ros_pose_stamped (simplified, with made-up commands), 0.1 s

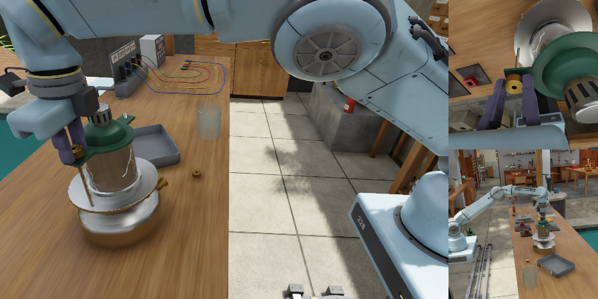R 733 9 235, 1 0 -100, -5 -100 0, 23. Base. Camera 504 343 460, -1 -84 -55, -100 -2 5
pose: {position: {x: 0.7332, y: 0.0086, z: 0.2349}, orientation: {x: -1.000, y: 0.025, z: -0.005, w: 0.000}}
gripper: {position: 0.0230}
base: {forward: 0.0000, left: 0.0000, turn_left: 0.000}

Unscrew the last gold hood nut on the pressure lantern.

pose: {position: {x: 0.7386, y: 0.0092, z: 0.2349}, orientation: {x: -0.978, y: -0.209, z: -0.004, w: -0.003}}
gripper: {position: 0.0140}
base: {forward: 0.0000, left: -0.0001, turn_left: 0.000}
